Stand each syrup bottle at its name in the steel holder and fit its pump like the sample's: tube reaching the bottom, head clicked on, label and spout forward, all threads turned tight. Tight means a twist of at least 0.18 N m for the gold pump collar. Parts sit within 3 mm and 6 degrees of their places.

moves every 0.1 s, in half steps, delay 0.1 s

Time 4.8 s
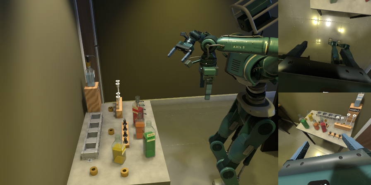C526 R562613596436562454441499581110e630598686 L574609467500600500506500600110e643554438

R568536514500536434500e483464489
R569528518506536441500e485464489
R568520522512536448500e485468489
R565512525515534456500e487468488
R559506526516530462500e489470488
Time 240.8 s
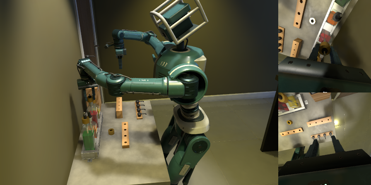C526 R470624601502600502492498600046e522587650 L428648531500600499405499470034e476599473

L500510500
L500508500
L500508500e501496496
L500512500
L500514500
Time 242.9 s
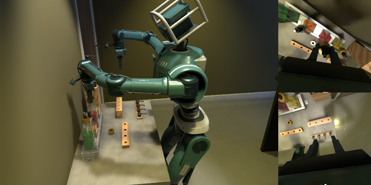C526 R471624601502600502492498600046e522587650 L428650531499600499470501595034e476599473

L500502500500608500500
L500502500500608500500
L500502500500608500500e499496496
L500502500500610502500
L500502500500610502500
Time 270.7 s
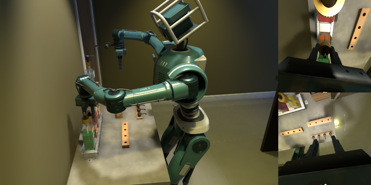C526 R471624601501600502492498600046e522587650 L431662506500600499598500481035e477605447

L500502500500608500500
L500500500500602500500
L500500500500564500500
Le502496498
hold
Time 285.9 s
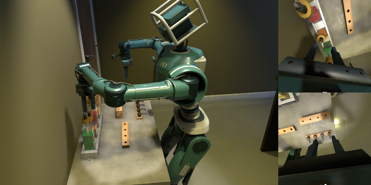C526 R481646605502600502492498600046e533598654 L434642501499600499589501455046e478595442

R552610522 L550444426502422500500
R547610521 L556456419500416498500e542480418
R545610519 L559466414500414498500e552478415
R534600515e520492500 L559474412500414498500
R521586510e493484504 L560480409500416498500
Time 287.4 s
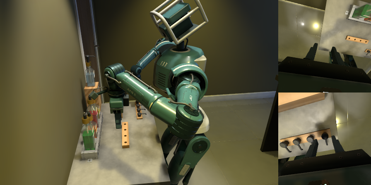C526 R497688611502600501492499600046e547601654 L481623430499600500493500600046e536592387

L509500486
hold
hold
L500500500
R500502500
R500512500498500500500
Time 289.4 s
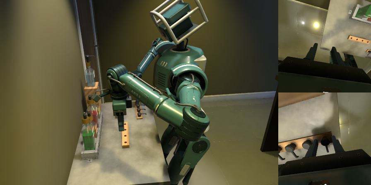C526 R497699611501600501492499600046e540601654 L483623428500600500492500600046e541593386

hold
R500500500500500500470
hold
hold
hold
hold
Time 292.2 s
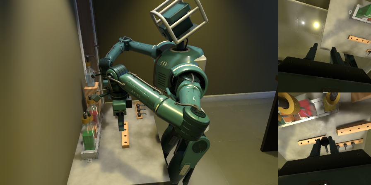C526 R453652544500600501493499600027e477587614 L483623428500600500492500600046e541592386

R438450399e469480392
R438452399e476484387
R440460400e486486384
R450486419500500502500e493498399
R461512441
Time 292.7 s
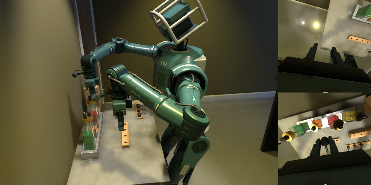C526 R434638514500600502494498600027e468582577 L483623428500600500492500600046e541593386

R477528470
R492532493
R497520503
hold
hold
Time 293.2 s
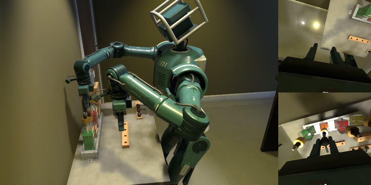C526 R430644508499600502493498600027e468586572 L483623428500600500492500600046e541593386

hold
hold
R500504500
R502508500500502500500
R502510498
R500510498
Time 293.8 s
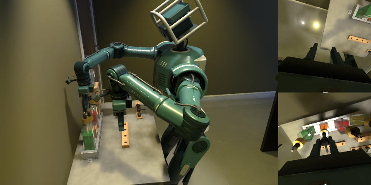C526 R431645508499600502494498600027e468586572 L483623428500600500492500600046e541593386

R500510498
R500510498500502500500
R500510500
R500510500
R500510500
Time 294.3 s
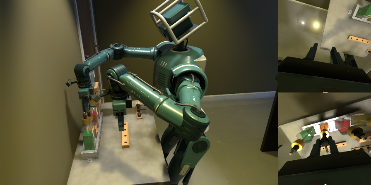C526 R431648508499600502495498600027e468588572 L483623428500600500492500600046e541593386

R500510500
R500512500
R500512500
R500512500
R500514500
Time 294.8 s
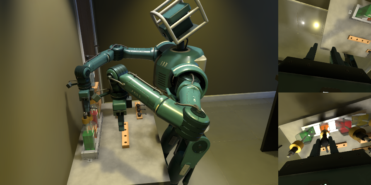C526 R431650508499600502495498600027e467589572 L483623428500600500492500600046e541593386

R500516500
R500518500
R500522500
R500524500
R500524500
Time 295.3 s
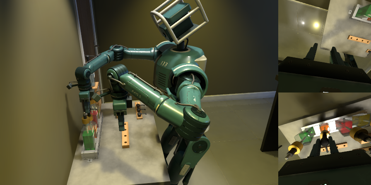C526 R431652507499600502495498600027e467590572 L483623428500600500492500600046e541593386

R500526502
hold
R500520500
R500516500
R500510500
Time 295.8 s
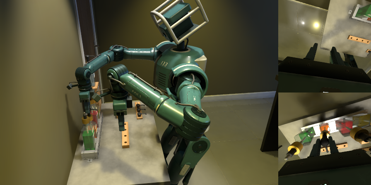C526 R431652507499600501495498600027e467591572 L483623428500600500492500600046e541593386

R500506500
R500504500
hold
hold
R500504500500500500514
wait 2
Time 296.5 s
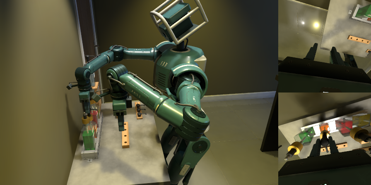C526 R431652507499600502495498600029e467591572 L483623428500600500492500600046e541593386

hold
hold
hold
R500484500500500500506
R500466502
R505446505e503466505
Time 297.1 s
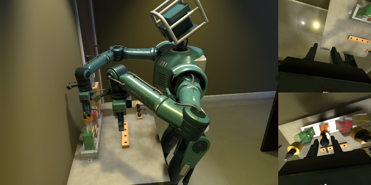C526 R431651508499600502495498600041e467590572 L483623428500600500492500600046e541593386

R513436514e506456519
R534456534500498500500e505468550
R557488555500496498500
R568522571502494498500
R574544578502492500500
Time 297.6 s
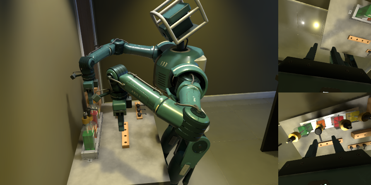C526 R438640515499600501494499600047e468582583 L483623428500600500492500600046e541593386

R576556578500492498500
R575562576500492498500
R575564574502492498500e525520579
R575564574502492498500
R573562574500492498500
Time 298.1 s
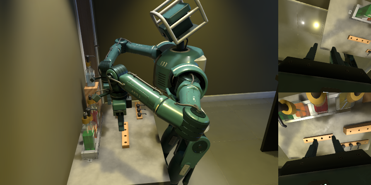C526 R459655535499600502486498599047e474588607 L483623428500600500492500600046e541593386

R573562574500492498500
R571564573502492500500
R568568569502494500500
R555566556500496498500e534528546
R539562539
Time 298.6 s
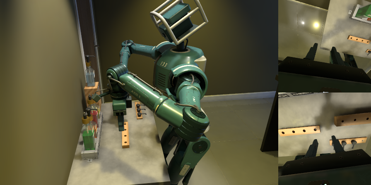C526 R479672555500600502479499598047e485597626 L483623428500600500492500600046e541593386

R523548522500498500500
R510532508
R501516504
hold
hold
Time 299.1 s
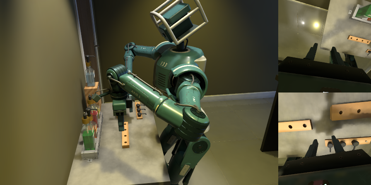C526 R485683561500600501477499597047e488602630 L483623428500600500492500600046e541593386

hold
B498498495
B494491481
B488483465
R503500503500500500500 B484479455
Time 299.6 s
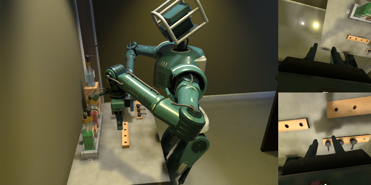C526 R488683566501600501481499598047e492602633 L481624433500600500496500600046e539593388

B484479456
B489485467
B495493485
hold
hold
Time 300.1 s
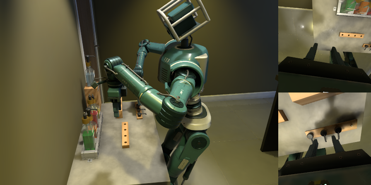C526 R500683583501600501493499600047e513602651 L477623452500600500508500600046e528593402

hold
hold
hold
hold
R498510500
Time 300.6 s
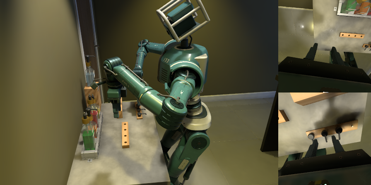C526 R499683582501600501492499600047e513602650 L477623451500600500507500600046e528593401

R496520499
R496522499
R496520499
hold
R500504500
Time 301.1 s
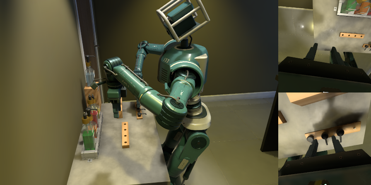C526 R498688582501600501492499600047e512604649 L477623451500600500507500600046e528593401

hold
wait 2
R500510502
R500524502
R500538502
R500544500
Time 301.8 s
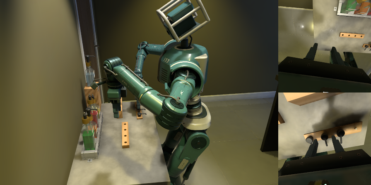C526 R499691582501600501492499600047e512606649 L477623451500600500507500600046e528593401

R500536500500500502500
R502524500
R500512500
R500504500
hold
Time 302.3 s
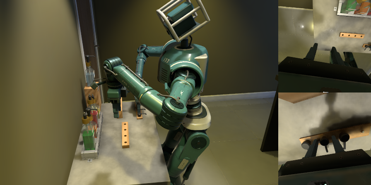C526 R499699582500600502492498600047e511610648 L477623451500600500507500600046e528593401

hold
R500500502500500500470
hold
R500500500
hold
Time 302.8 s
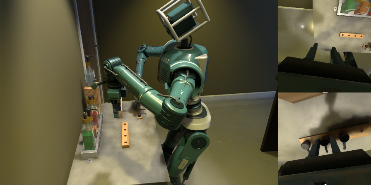C526 R499699583500600501492499600029e511610648 L477623451500600500507500600046e528593401

hold
hold
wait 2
R500488500
R500476500e498482500
R500466500
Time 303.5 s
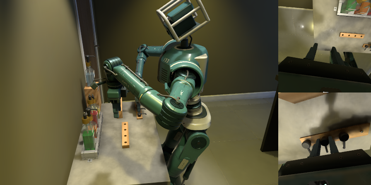C526 R499697583500600501492499600027e511609648 L477623451500600500507500600046e528593401

R495456497
R481440486
R466428475
R449422460
R432422449
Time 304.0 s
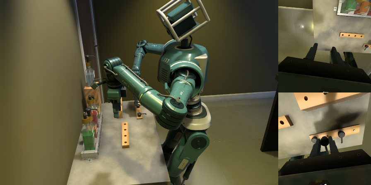C526 R491680577500600502492498600027e507600646 L477623451500600500507500600046e528593401

R424424442e449456443
R422428441 Le500500500
R422428441
R422428441
R420426441
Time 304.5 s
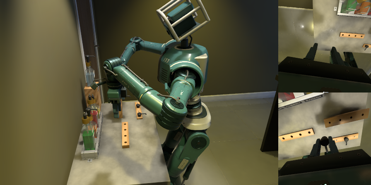C526 R472661563500600502493498600027e497592633 L477623451500600500507500600046e528593401

R422428443e469464429
R422428441500502502500
R422426441
R422426441
R422430443
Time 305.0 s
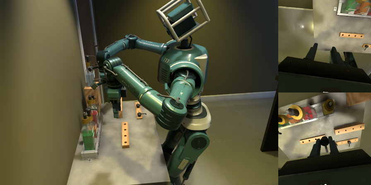C526 R450641547500600502494498600027e488584613 L477623451500600500507500600046e528593401

R423436445
R427446446
R442472457
R457502470
R475522487
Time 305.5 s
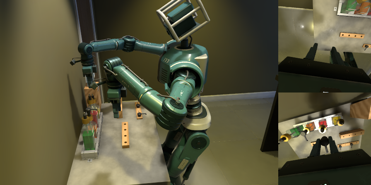C526 R430628533500600502494498600027e485581582 L477623451500600500507500600046e528593401

R491528498
R498520502
R498506502
hold
hold
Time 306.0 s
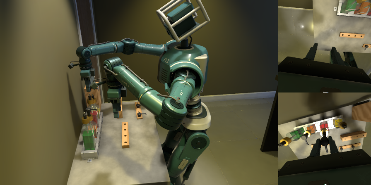C526 R429632532500600503494497600027e485583582 L477623451500600500507500600046e528593401

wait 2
R500504500
R500510498
R498512498
R498512498
R500510500500498498500e499498496
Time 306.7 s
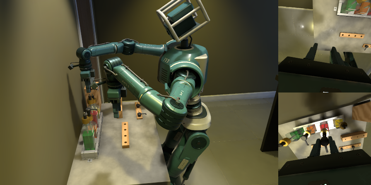C526 R429634532500600503494497600027e484584581 L477623451500600500507500600046e528593401

R500510500
R500510500500500500500
R500512500
R500510500
R500510500
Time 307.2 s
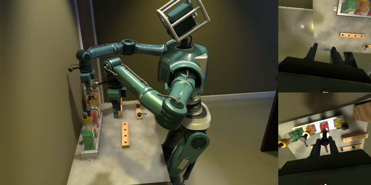C526 R429637532501600503493497600027e484585581 L477623451500600500507500600046e528593401

R500510500
R500514500
R500516500
R500516500
R500520500
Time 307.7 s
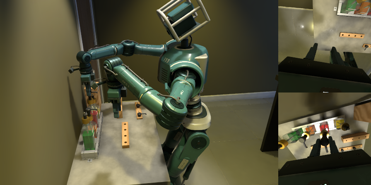C526 R429639532500600502493498600027e484586582 L477623451500600500507500600046e528593401

R500524500
R500526500
R500522500
R500520500
R500514500
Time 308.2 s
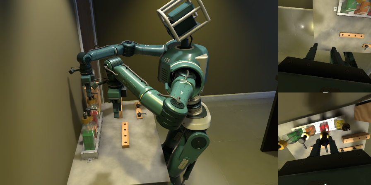C526 R429640532500600502493498600027e484587582 L478623451500600500507500600046e528593401

R500510500
R500504500
R500500500
hold
hold
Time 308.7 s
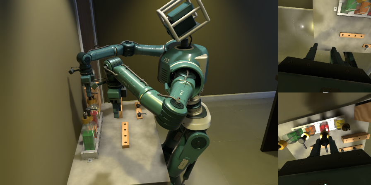C526 R429640532500600502493498600027e484587582 L477623451500600500507500600046e528593401

hold
hold
hold
R500500498
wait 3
R500500500500500500514
hold
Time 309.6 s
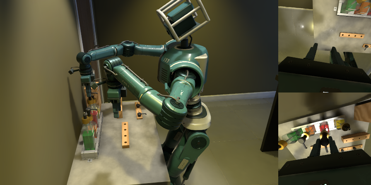C526 R429640532500600503493497600027e484587581 L477623451500600500507500600046e528593401

hold
hold
hold
hold
R500486500500500500506
R502468500
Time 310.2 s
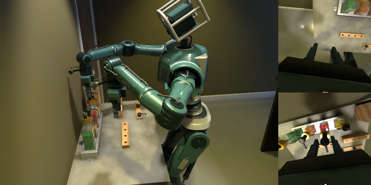C526 R429639532500600503493497600042e484586581 L477623451500600500507500600046e528593401

R505446503
R513434514
R534454536e503464563
R557488557e506474605
R571520573
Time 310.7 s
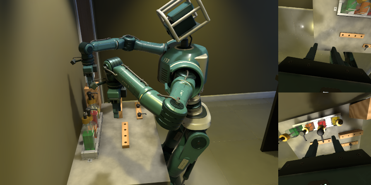C526 R436627539500600503493497600047e485578594 L477623451500600500507500600046e528593401

R578542578
R579554575
R579560575
R577562576e537522598
R577562576e541522589
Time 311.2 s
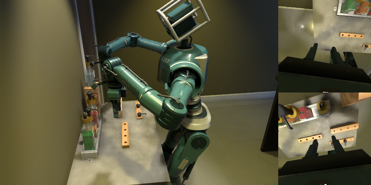C526 R456639558499600502493498600047e491582619 L477623451500600500507500600046e528593401

R579562575e547528584
R577562576500500498500e554526581
R575562574
R575562574
R575566572
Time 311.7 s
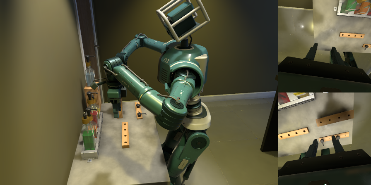C526 R477656578500600502493498600047e505589643 L477623451500600500507500600046e528593401

R572570569
R565578564
R557584557
R541584540
R525576523e516522507
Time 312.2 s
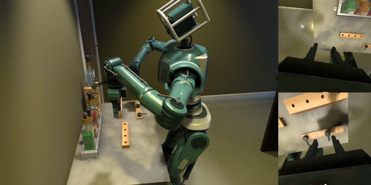C526 R496677595501600501493499600047e525599658 L477623451500600500507500600046e528593401

R510556510
R501534504
R500516500
hold
hold
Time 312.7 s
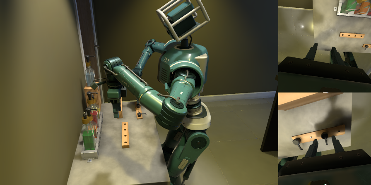C526 R498688597501600502492498600047e526603659 L477623451500600500507500600046e528593401

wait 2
R500512500
R500526500
R500538500
R500542502
R500536500
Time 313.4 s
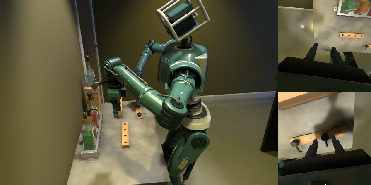C526 R498693597501600502493498600047e525606658 L477623451500600500507500600046e528593401

R500524500
R500512500
hold
hold
hold
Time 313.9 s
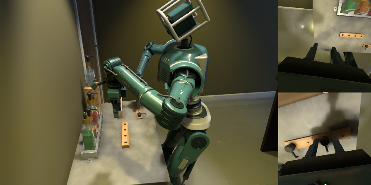C526 R498699597501600502492498600047e524608657 L477623451500600500507500600046e528593401

R498500500500500500470
hold
hold
hold
hold
hold
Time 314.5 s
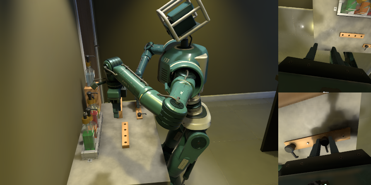C526 R498699597501600502492499600027e524608657 L477623451500600500507500600046e528593401

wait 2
R502488500
R500476500
R500464500
R495454497
R477440487e489472498
